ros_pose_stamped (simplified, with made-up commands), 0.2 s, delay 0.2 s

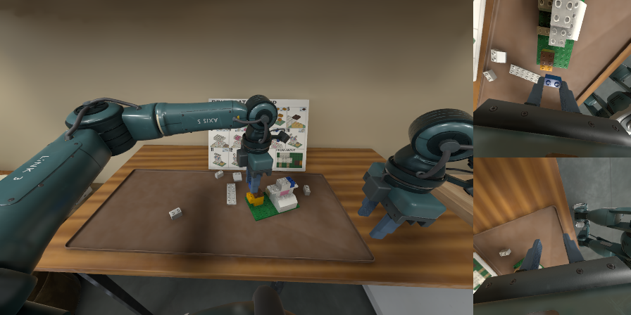R 360 -242 132, 0 -1 -100, -100 0 0, 42. L 449 22 121, -1 3 -100, -92 -39 0, 30. Base. Camera 117 14 441, 81 13 -57, 16 -99 0
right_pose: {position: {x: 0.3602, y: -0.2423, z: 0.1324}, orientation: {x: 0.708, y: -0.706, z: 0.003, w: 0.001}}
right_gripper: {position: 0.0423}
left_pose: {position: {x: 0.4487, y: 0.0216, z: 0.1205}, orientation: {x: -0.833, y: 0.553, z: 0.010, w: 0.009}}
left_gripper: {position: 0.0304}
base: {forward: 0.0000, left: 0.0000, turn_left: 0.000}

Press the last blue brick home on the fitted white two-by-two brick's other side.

right_pose: {position: {x: 0.3603, y: -0.2423, z: 0.1324}, orientation: {x: 0.708, y: -0.706, z: 0.002, w: 0.001}}
left_pose: {position: {x: 0.4843, y: -0.0462, z: 0.1297}, orientation: {x: -0.854, y: 0.520, z: 0.003, w: 0.008}}
left_gripper: {position: 0.0000}
